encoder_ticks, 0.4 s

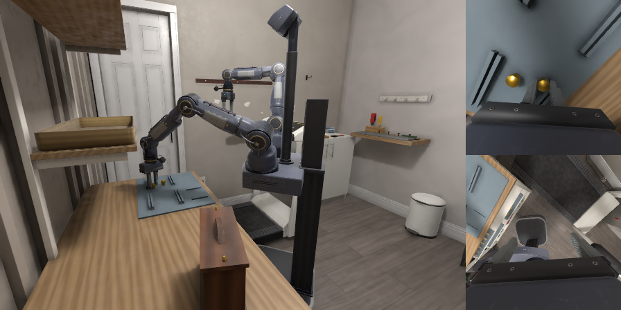R joints -1 5 15 93 -21 88 18, 388 -219 395, 0 0 -100, 0 -100 0, 110. L joints 4 64 -10 61 -14 53 166, 617 273 36, 1 1 -100, 24 97 1, 25. Torso joints 584. Base. Camera -165 1108 471, 35 -90 -25, -93 -36 0
2034,2106,2218,3111,1814,3044,2256,110,2090,2780,1929,2737,1893,2649,3937,25,584,0,0,2048

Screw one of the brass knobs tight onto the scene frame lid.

2034,2105,2218,3113,1815,3044,2256,110,2075,2741,1917,2775,1909,2657,3934,0,585,0,0,2048
